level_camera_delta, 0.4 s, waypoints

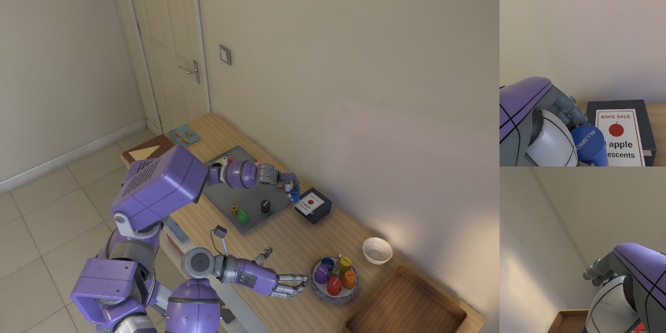R 71 808 488, 66 49 57, 67 -4 -74, 96, tips 15 -12 123, 21 106 124, 4 106 125, -13 107 122. L 164 1171 1046, 33 93 -16, -45 1 -89, 35, tips 15 -18 124, 23 -68 125, 6 -68 125, -10 -43 56. Base. Camera 1324, -1 69 72, 100 2 0

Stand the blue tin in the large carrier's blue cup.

R500500500 L556489363501537501485t501485497i499507498m500507497r500500500
